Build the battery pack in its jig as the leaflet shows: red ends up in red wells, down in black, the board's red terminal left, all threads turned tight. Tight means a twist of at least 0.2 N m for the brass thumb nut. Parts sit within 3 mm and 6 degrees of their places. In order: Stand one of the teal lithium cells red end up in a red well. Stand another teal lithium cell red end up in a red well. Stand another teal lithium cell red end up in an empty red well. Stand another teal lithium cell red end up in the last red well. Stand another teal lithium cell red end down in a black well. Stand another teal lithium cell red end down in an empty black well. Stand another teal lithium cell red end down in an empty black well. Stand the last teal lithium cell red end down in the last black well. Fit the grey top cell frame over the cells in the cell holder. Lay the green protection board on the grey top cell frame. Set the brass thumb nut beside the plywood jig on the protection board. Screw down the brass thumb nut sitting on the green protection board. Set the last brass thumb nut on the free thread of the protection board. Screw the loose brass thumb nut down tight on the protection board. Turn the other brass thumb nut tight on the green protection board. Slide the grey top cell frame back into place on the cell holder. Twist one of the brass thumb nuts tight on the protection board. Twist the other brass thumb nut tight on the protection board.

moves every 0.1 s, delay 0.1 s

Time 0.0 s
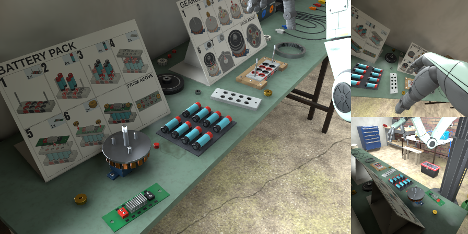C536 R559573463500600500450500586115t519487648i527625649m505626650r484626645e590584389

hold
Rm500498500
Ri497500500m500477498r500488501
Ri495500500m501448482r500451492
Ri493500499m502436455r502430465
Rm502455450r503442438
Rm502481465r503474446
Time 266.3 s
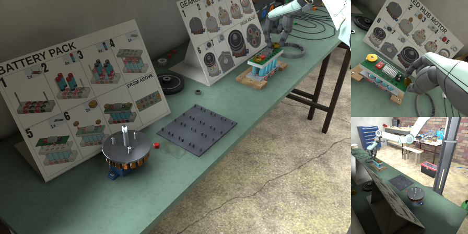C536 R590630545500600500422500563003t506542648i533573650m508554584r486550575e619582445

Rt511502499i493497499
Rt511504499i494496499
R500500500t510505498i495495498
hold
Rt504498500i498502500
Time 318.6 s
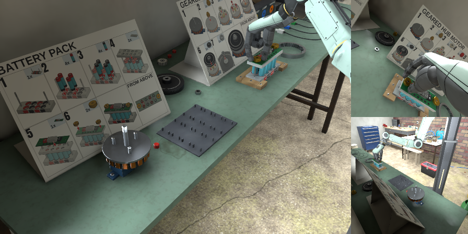C536 R569630519500600500423500563001t503542649i537570650m509554588r487549579e614592422

Rt506503499i496498499
Rt508502499i495499499
Rt510502499i494499499
Rt511502499i493499499
Rt511503499i492498499
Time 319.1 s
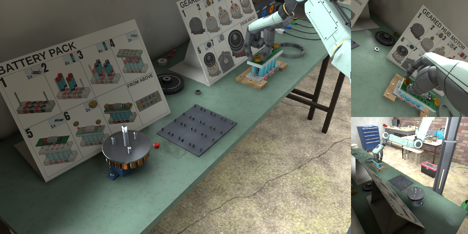C536 R569630519500600500422500563005t508540649i532573650m509554588r487549579e614592422

Rt511504498i493497498
Rt510505498i495496499
Rt506500499i497502500
Rt503497500i498504500
Rt502496500i499505500
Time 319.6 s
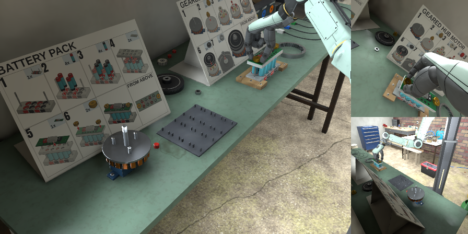C536 R569630519500600500422500563011t520536649i521577651m509554588r487549579e614592422

R500500500t498497500i501504500
Rt490499500i508501500
Rt483504500i515496500
Rt482509500i516492500
Rt489510500i510491500
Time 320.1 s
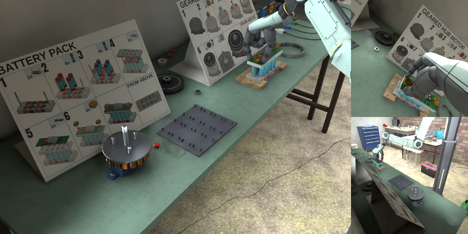C536 R569630519500600500422500563016t511533649i529581651m509554588r487549579e614592422

Rt498509499i502492499
Rt505509499i496492498
Rt507509499i495493498
Rt506506500i496496500
Rt505504499i496497499
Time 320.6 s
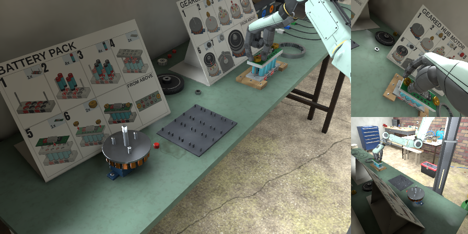C536 R569630519500600500423500563000t504543649i536570650m509554588r487549579e614592422

Rt507503499i496498499
Rt508502499i494499498
Rt511502499i493499499
Rt512502499i492499499
Rt511504499i492497499
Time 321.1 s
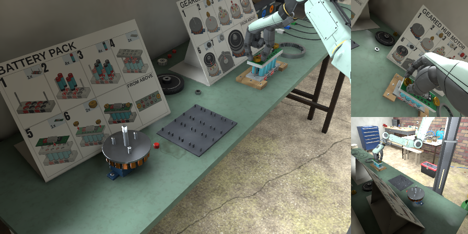C536 R569630519500600500422500563006t509539649i530574650m509554588r487549579e614592422

Rt510505499i494496499
Rt508506498
Rt504498499i498502500
Rt503496500i499505500
Rt500496500i499505500
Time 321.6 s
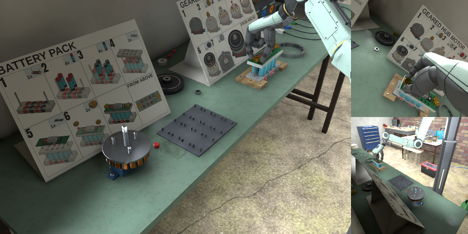C536 R569630519500600500422500563011t520535649i521577651m509554588r487549579e614592422

Rt494498500i506503500
Rt486502500i513498500
Rt482507500i517493500
Rt486510500i512491500
Rt495509499i505492499
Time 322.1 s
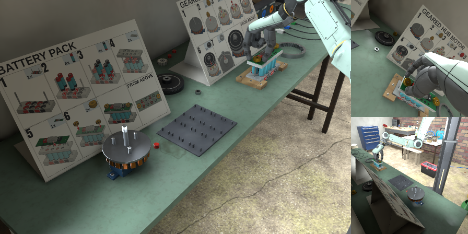C536 R569630519500600500422500563013t507534649i533579651m509554588r487549579e614592422

Rt503509500i498492499
Rt506509499i495493498
Rt507507500i496495499
Rt505504499i496497499
Rt506503499i496498499
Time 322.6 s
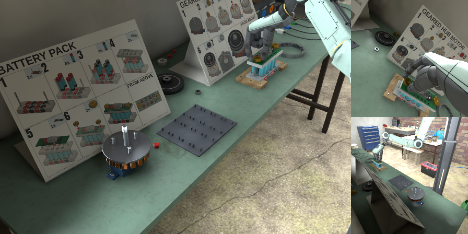C536 R569630519500600500423500563000t505543650i536570650m509554588r487549579e614592422

Rt508502499i495499499
Rt510502499i494499499
Rt511502499i492499499
Rt512503499i492498499
Rt511504498i492497498
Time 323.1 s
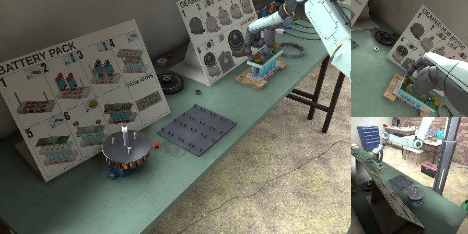C536 R569630519500600500422500563007t510539649i529575651m509554588r487549579e614592422

Rt510505498
Rt506499500i497502500
Rt504497500i499504500
Rt502496500i499505500
Rt497497500i503504500
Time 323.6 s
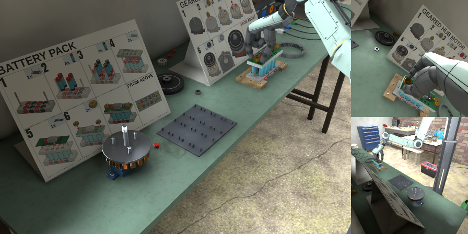C536 R569630519500600500422500563013t520535649i520579650m509554588r487549579e614592422

Rt488500500i510500500
Rt482505500i516495500
Rt483509500i515491500
Rt491509500i508491500
Rt500509499i500492499
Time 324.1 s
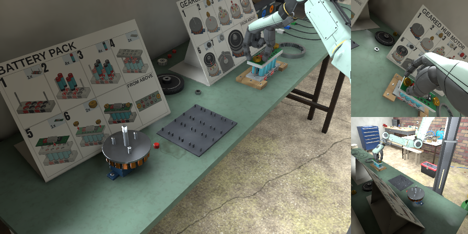C536 R569630519500600500422500563011t503536649i536577650m509554588r487549579e614592422

Rt506509499i496492498
Rt507509499i496493499
Rt506505500i497496500
Rt505503499i496498499
Rt507502499i495499498
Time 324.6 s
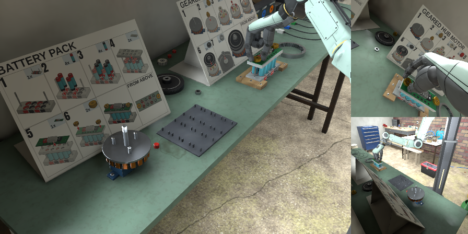C536 R569630519500600500423500563000t505542649i536570651m509554588r487549579e614592422

Rt509502499i494499498
Rt511502499i492499499
Rt512503499i492498499
Rt512504499i492497499
Rt511505499
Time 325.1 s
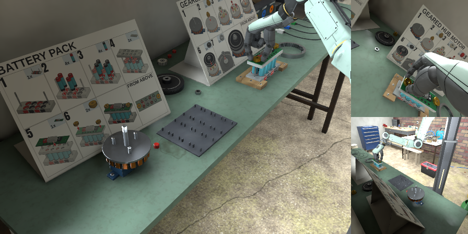C536 R569630519500600500422500563008t512538649i527576650m509554588r487549579e614592422

Ri497495499
Rt505498500i498503500
Rt503495500i498506500
Rt500496500i500505500
Rt492498500i507502500
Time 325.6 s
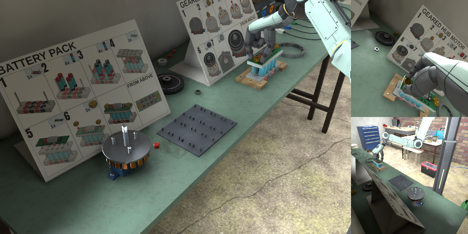C536 R569630519500600500422500563014t521534649i520579651m509554588r487549579e614592422

Rt484504500i514497500
Rt482508500i517492500
Rt488510499i512491499
Rt497509499i504492499
Rt504509499i497492499
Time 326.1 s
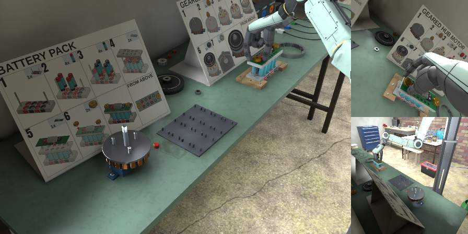C536 R569630519500600500422500563007t501538650i539575651m509554588r487549579e614592422

Rt506509499i494493499
Rt506506499
Rt505504500i496497499
Rt506503500i496498499
Rt508502499i494499498
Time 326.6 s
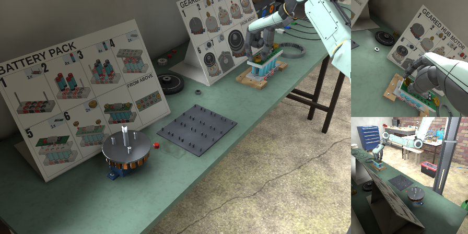C536 R569630519500600500423500563001t505542649i535570650m509554588r487549579e614592422

Rt510501499i493499499
Rt512501499i492499499
Rt513502499i493498499
Rt512504499i493497499
Rt510505499i496496499
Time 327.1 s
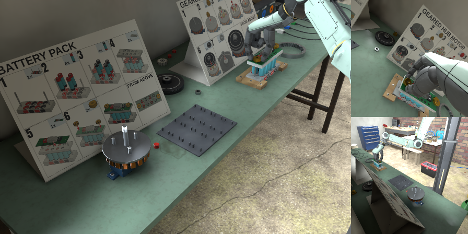C536 R569630519500600500422500563009t512537649i525576651m509554588r487549579e614592422

Rt506505499i498496499
Rt504500499i499500499
Rt504496500i499505500
Rt503496500i499505500
Rt501497500
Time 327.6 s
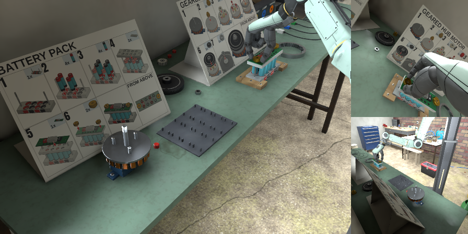C536 R569630519500600500422500563013t520534649i520579650m509554588r487549579e614592422

Rt499498500i500502500
Ri501501500
Rt499500500i500500499
Ri500499500
Rt499499500m499499501
Rr500499501
R500499500
R500493500500498500500m500499501
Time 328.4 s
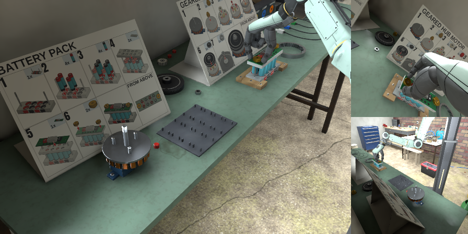C536 R569630519500600500422500563018t520531649i520582650m508553589r487548580e614592422

R500487500500496500500
R500489500500494500500
R500493500500493500500
R500496500500494500500
R500497500500495500500
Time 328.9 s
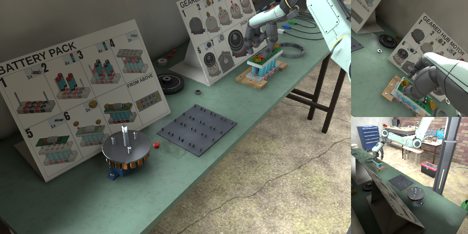C536 R569625519500600500417500556018t519531649i520582650m508552590r487548580e614591425

R500498500
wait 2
Ri500501500
Rt500494501i500507501m500500505
Rt500482502i502519502m499503524
Rt500468501i506532501m498529550
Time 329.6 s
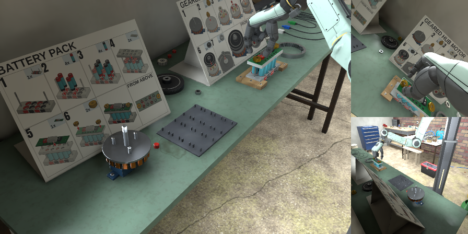C536 R569625519500600500415500553023t519527649i521586651m508552594r487548580e614590426

Rt500466498i509532498m497565551
Ri507519498m501559531
Rt500488498i505510498
Rt500494499i502505499m503517500
Ri501503499m501511499
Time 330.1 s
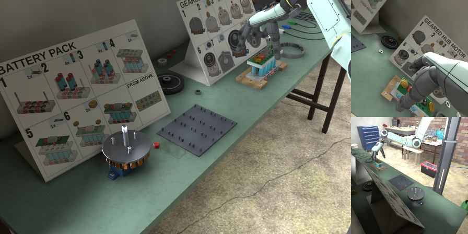C536 R569625519500600500415500553112t519489648i530623650m507616650r487548580e614590426

hold
R500500500500498500500t500502501i500497501m500496500
R500500500500495500500t500505501i500493500m500491500
R500501500500493500500t500509501i500490500m500488500
R500501500500492500500t500511501i500490500m500489500
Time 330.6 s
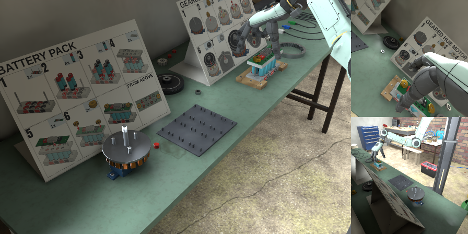C536 R569625519500600500412500548109t519490648i531618650m508618650r487548580e614590427

R501501500500492500500t500509500i500490500m500489500
R500501500500492500500t500506500i500490500m500489500
R500501500500491500500t500503498i500489500m500489500
R500501500499491500500t500503498i500490500m500489500
R500501500499491500500t500506500i500489500m500489500
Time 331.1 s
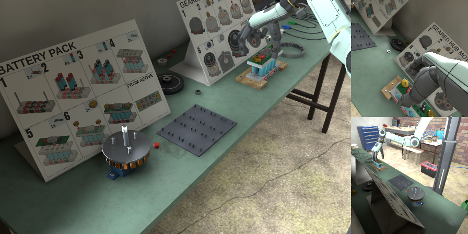C536 R569626519500600500406500533079t520502649i531602650m508600650r487548580e614588431

R500502500500491500500t500509500i500489500m500489500
R500502499500492500500t500510500i500489500m500490500
R500501499500492500500t500511500i500489500m500495500
R500500500500491500500t500511500i500495500m500495500
R500501500500491500500t500511500i500496500m500496500
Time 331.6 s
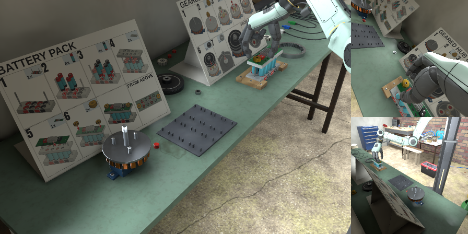C536 R569626519500600500401500517050t520516649i531584650m508586650r487548580e613586435

R500502501500492500500t500511500i500498500
R500503500500492500500t500501500i500497500m500499500
R500505500500493500500t501509499i500494499m500495499r500501498
R501509500t500502500i500499500m501500500r500501500
R501510500500499500500i500501500
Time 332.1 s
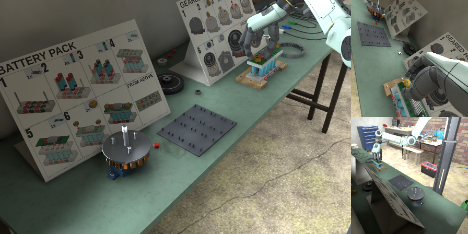C536 R569628519500600500400500502032t520529648i531579650m508580649r487549579e613584440

Rt499501500i500503500r500500501
Rm500501500
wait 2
Rt500502500i500499500m499498500
Rt500504500i500496500m500496500
Rt500504500m500496500
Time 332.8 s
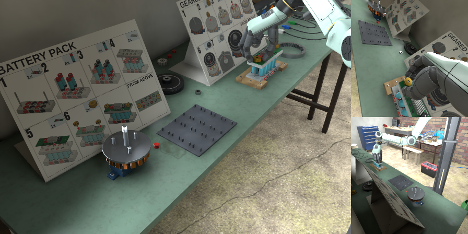C536 R569630519500600500400500502032t519531648i531581650m508581649r487549580e613584440

Rt500504500i500496500m500496500
Rt500504500i500496500m500496500
Ri500496500m500496500
Rt500499500i500496500m500500501
Rt501507498m500497499r500500499
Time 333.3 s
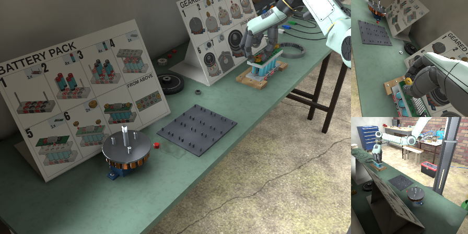C536 R569630519500600500400500502021t519535649i531575650m508576650r487549580e613584440

R500501500t502519494i499493497m499491496r500500496
Rt503526491i498489496m499488494
Rt502521494i498491497m499491496r500500496
Rt502521493i498490497m500490496r500500497
Rt502523492i498489496m500489495r500500497
Rt503526491i498488496m500488495r500500497
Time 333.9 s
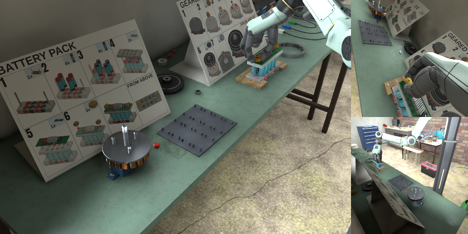C536 R569631519500600500400500502017t519538648i530574649m508574649r487549575e613584440

Ri498487496r500501497
R500500500500502500500t503527490m499487495r500501497
R500500500500506500500t503528490r500501497
R500500500500510500500t503528489i498486495m499486494r500501497
R499500500500513500500
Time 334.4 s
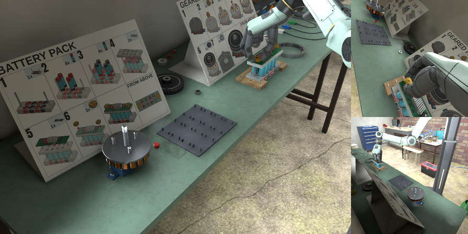C536 R569631519500600500400500506017t519538648i531574650m508574649r487550570e613585438

R499500500500516500500t505528489r499501499
R500500500500517500500
R500500500500518500500
R499500500501518500500
R499500501501518500500t509528490
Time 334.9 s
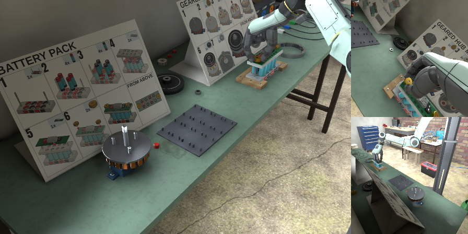C536 R569631519500600499406500535016t515539648i531573649m508575650r486551568e614589430

R500499501500517500500
R500500501500516500500t513528490m499485493
R500500501500515500500
R500500501500514500500
R500499502501511499500
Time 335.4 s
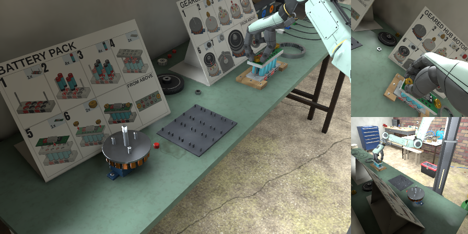C536 R569631519499600499422500562016t516539648i532571649m508576650r486551568e614592422

R500500502501508499500t511529489i497491496m499483493
hold
R501499502
Rt513529489i497489496
hold
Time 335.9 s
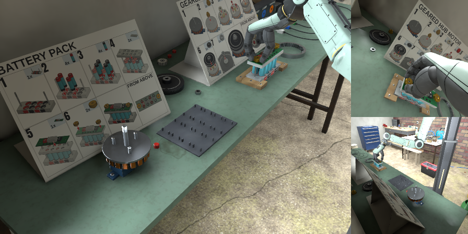C536 R568631519500600500429500571016t516538648i531572649m508576650r486551568e614593420

R500500500500500500500
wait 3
Rt510522492i498491497m500487494
Rt504508498i499497499m500496498
Rt500499500i500501500m499500500
Rm499500500
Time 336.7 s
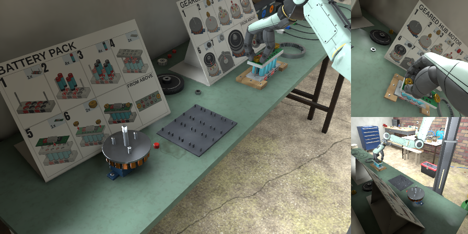C536 R568631519500600500429500570018t516537648i530572649m508576650r486551568e614593420

Rt501500500i500501500m500501500
Rt501500500i500501500
Rt501498500i500503500m500503500
Rt501497500i500504500m500504500
Rt501497500
Ri500501500m500501500
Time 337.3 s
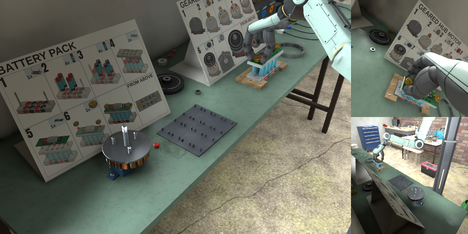C536 R568631519500600500429500571026t516534648i531577649m508580650r486551568e614593420

Ri500499500
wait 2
R500500501500497500500
R500500501500494500500
R501500501500491500500
R501500500500488500500i500501500r500499503
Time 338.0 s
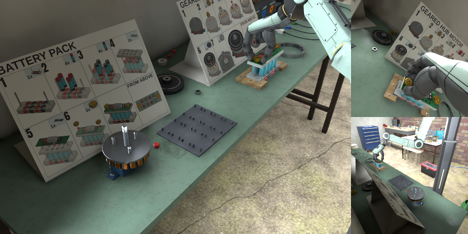C536 R568631519500600500425500566027t517533648i531577649m508581650r486551568e614592421

R500500500499486500500t502500500i500502500r500499506
R500499501499485500500r500499506
R500500501500483500500i500501501r501499506
R500500500500482501500i500501501r501498505
R501500500500483501500t501499501r500499504
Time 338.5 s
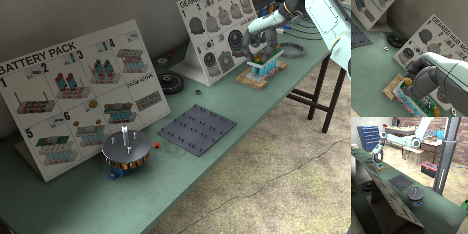C536 R569631519500600500409500541028t518533648i531579650m508580650r486549576e614590428

R501500500500482500500i500501500m501500500
R500500500500478499500
R500500500500477500500r500500501
R500500501499485500500
hold
